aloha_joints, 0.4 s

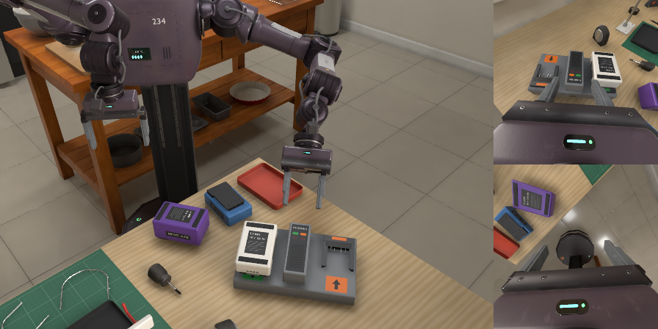R joints 131 12 -118 86 -75 40 159, 509 -52 1070, 0 0 -100, 0 -100 0, 110. L joints 41 65 -33 94 -46 -15 78, 664 351 982, 77 -21 -60, -27 -96 0, 63. Torso joints 692. Camera 1417 169 1679, -79 6 -61, 9 100 -1
[0.720, 1.137, -0.582, 1.635, -0.809, -0.255, 1.370, 0.57, 2.280, 0.215, -2.062, 1.501, -1.314, 0.706, 2.776, 1.00, 0.692]

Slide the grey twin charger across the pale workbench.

[0.707, 1.066, -0.620, 1.549, -0.740, -0.263, 1.287, 0.57, 2.279, 0.214, -2.063, 1.499, -1.314, 0.707, 2.775, 1.00, 0.692]
